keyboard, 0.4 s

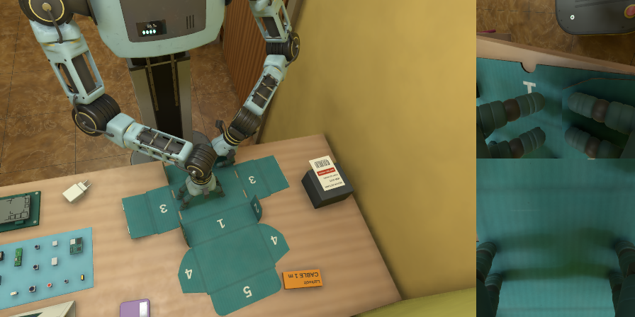R -21 901 389, 0 100 -1, 93 0 37, 112, tips 18 -66 131, 19 67 131, -19 66 131, -19 -66 131. L 4 903 511, -44 88 -17, 83 47 32, 18, tips 19 17 109, 19 -17 109, -19 -17 109, -19 16 110. Base. Camera 915, 9 86 51, 99 -11 0

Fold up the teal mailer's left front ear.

R> x10 L> a1 f1 w1 x1 ring 0 2 0
